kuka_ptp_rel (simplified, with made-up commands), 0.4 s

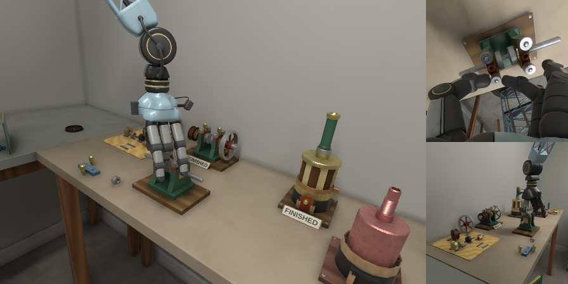R joints -27 36 -46 125 40 36 77, 561 -111 967, -3 -4 -100, -56 -83 5, 19, tips 0 -24 157, 30 96 176, 0 19 160, -30 96 176. Torso joints 566. Base. Camera 68 -464 1253, 87 35 -36, 40 -91 9

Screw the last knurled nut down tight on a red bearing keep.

PTP_REL {A1 2.95, A2 -2.77, A3 3.57, A4 0.62, A5 -3.02, A6 -2.02, A7 -11.86}
GRIP(22.8)
SET_thumb({thumb_x 0.0, thumb_y 0.5, thumb_z 0.1})
SET_index({index_x 0.0, index_y 17.1, index_z -11.1})
SET_middle({middle_x 0.0, middle_y 2.1, middle_z 0.1})
SET_ring({ring_x 0.0, ring_y 16.6, ring_z -11.1})
